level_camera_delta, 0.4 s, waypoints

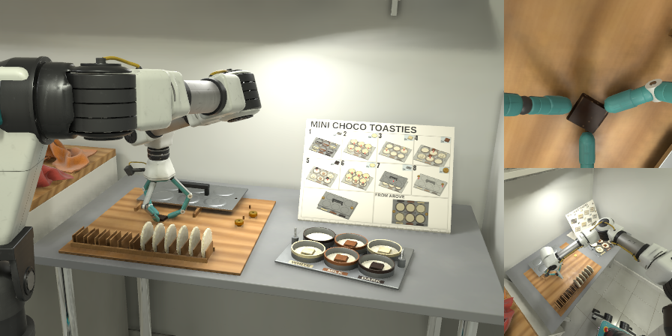R -249 672 1452, 0 100 0, 34 0 94, 34, tips 0 -23 166, 21 11 167, -21 11 167. Base. Camera 1421, 0 32 95, 100 -1 0

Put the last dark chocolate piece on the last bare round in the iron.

R500502500500501500512t500494501i504503501m495504501 B500500500
